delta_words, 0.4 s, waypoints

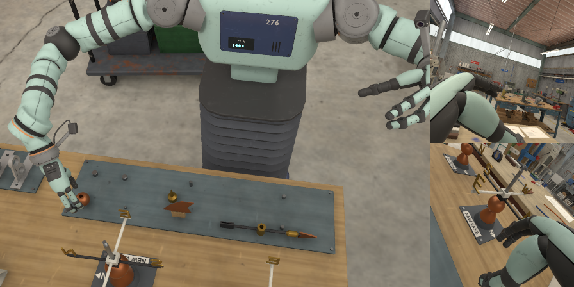R -343 862 506, 18 98 3, 31 -3 -95, 52, tips 13 7 104, 21 72 106, 5 72 105. L 236 433 407, -93 29 -20, -7 42 90, 81, tips 13 10 103, 18 -89 104, 3 -89 105. Base. Camera 997, 0 79 61, 100 0 0

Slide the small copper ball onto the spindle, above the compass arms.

R left 44 down 24 away 51 tipaway 1 cw 22 tipright 10 close 1t500501500i500500500m500500500 L right 0 tipaway 0 B500500500
